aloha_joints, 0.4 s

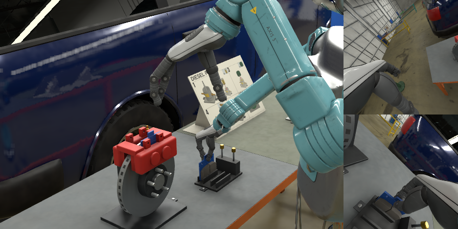R joints 18 67 -49 102 16 -57 89, 407 -446 93, 0 0 -100, 81 -58 0, 0, tips 15 37 125, 23 52 126, 6 53 125. L joints 102 62 -47 107 83 -110 39, 420 342 608, 0 0 -100, -100 0 0, 96, tips 15 12 123, 21 -106 124, 4 -106 125. Torso joints 410. Base. Camera 377 1236 923, 8 -93 -36, -100 -7 -4
[1.784, 1.090, -0.814, 1.869, 1.443, -1.928, 0.672, 1.00, 0.015, 0.012, 0.123, 0.021, -0.106, 0.124, 0.004, -0.106, 0.125, 0.307, 1.167, -0.863, 1.786, 0.284, -0.999, 1.556, 0.00, 0.015, 0.037, 0.125, 0.023, 0.052, 0.126, 0.006, 0.053, 0.125, 0.410, 0.000, 0.000, 0.000]

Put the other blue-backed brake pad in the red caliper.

[1.783, 1.091, -0.814, 1.870, 1.443, -1.927, 0.672, 1.00, 0.015, 0.012, 0.123, 0.021, -0.106, 0.124, 0.004, -0.106, 0.125, 0.359, 1.263, -0.864, 1.904, 0.375, -1.061, 1.549, 0.00, 0.017, 0.052, 0.119, 0.021, 0.043, 0.123, 0.005, 0.047, 0.122, 0.410, 0.000, 0.000, 0.000]
